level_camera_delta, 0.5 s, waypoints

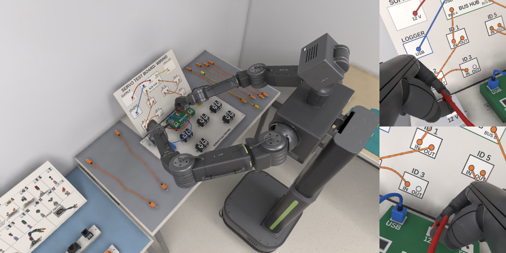R -86 1215 907, -28 94 -21, -69 -5 72, 2, tips 13 28 104, 13 47 106, 6 38 53, -8 35 48, -18 34 43. L -170 1159 760, 27 89 37, 75 5 -66, 2, tips 13 -28 104, 14 -48 106, 5 -38 53, -9 -36 47, -18 -35 43. Base. Camera 2067, -1 84 55, 100 2 0

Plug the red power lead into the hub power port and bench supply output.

R500513500500500500498t505532482i508467479m500500500r500501499l500501500 L500500500501500501498t502480492i504519492m500500500r501502501l501501501 B500500500
